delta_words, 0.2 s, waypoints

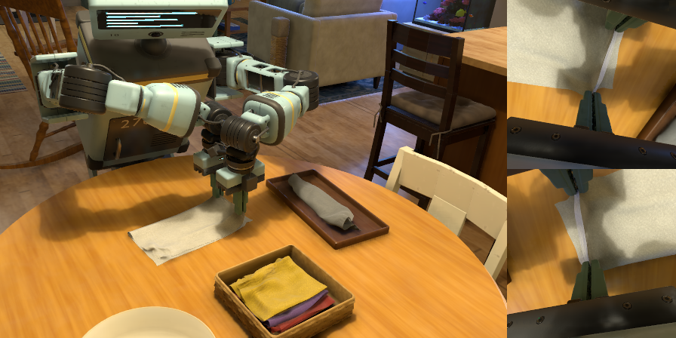R -60 669 1133, 5 100 -1, -78 3 -62, 2. L 0 662 1044, 3 100 8, 78 -7 62, 2. Base. Camera 717, 2 47 88, 100 -5 0

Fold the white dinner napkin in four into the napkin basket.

R right 1 down 15 tipnear 1 tipleft 1 open 1 L left 5 down 10 near 2 tipright 1 open 1 B500500500
